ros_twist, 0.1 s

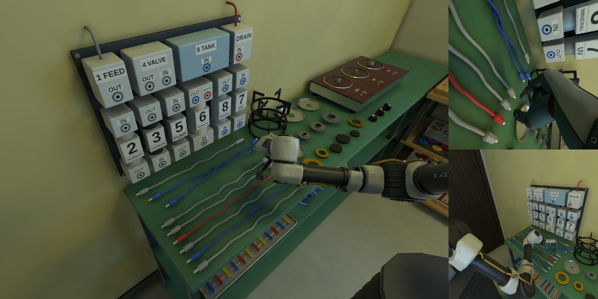R 350 -557 856, -34 -44 -83, 80 -61 -1, 11, tips 15 28 124, 15 65 125, 6 44 74, -10 40 66, -21 39 60. Base. Camera 388 119 1481, 15 -73 -67, -98 -21 1

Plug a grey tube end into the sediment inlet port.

twist: {linear: {x: 0.000, y: 0.000, z: 0.000}, angular: {x: 0.00, y: 0.00, z: 0.00}}
gripper: {position: 0.011}
thumb: {thumb_x: 0.000, thumb_y: 0.000, thumb_z: 0.000}
index: {index_x: 0.000, index_y: 0.000, index_z: 0.000}
middle: {middle_x: 0.000, middle_y: 0.000, middle_z: 0.000}
ring: {ring_x: 0.000, ring_y: 0.000, ring_z: 0.000}
little: {little_x: 0.000, little_y: 0.000, little_z: 0.000}
cmd_vel: {linear: {x: 0.000, y: 0.000}, angular: {z: 0.00}}
